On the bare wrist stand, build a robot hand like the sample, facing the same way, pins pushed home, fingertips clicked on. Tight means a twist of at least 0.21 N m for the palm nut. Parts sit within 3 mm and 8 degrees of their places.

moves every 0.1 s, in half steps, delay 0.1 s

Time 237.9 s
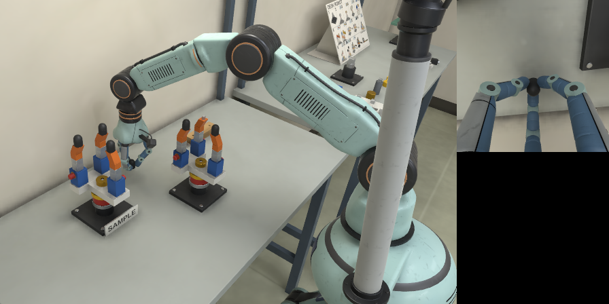C534 R448687498500600500404500471014t500486646i514508646m487508646e522585473

R535392502500506500500
R557398502500506500500
R575410502500506500500
R589420501499506498500
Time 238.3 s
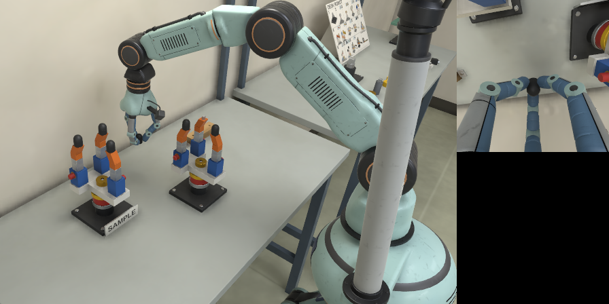C534 R455664499499600500403499474014t500486646i514508646m487508646e532570470

R594428503499508498500
R594432503501508497500
R591436502501506497500
R584442501499506498500
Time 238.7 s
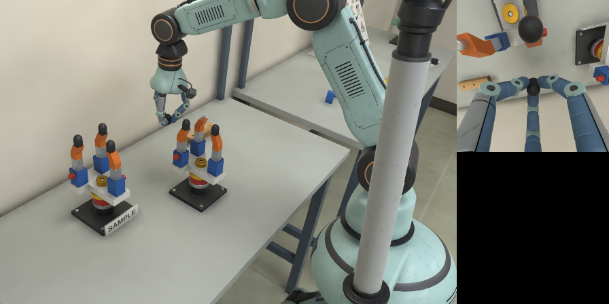C534 R475648499499600501402499479014t500486646i514508646m487508646e550553466

R573450502
R563458504498502496500
R549482504
R535506502499502498500
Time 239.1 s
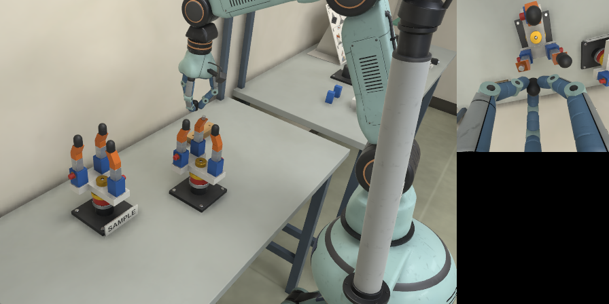C534 R490637500499600501402499482014t500486646i514508646m487508646e564544462

R519520502
R506522499
R500514500
hold
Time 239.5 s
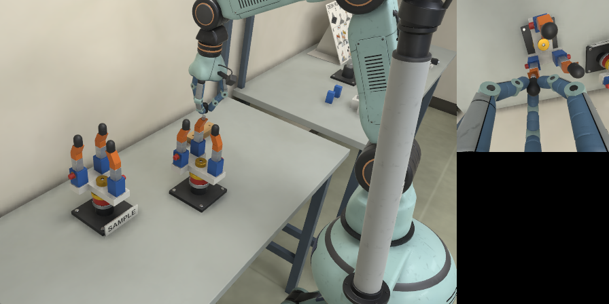C534 R497639500500600500401500483014t500486646i514508646m487508646e567543461

hold
R502502499
R502506499502500499500
R499508498
R499510498
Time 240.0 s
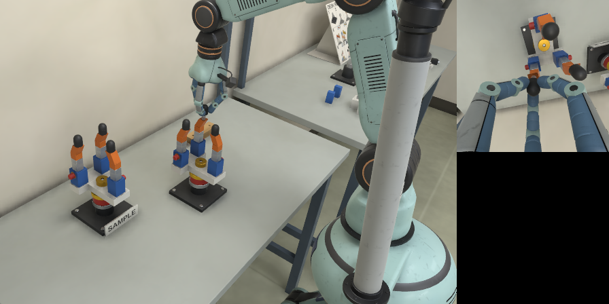C534 R497640500500600500401500483014t500486646i514508646m487508646e566543461

R500510500
R500510500
R500510500
R500512500t500515492i479489486m519489488
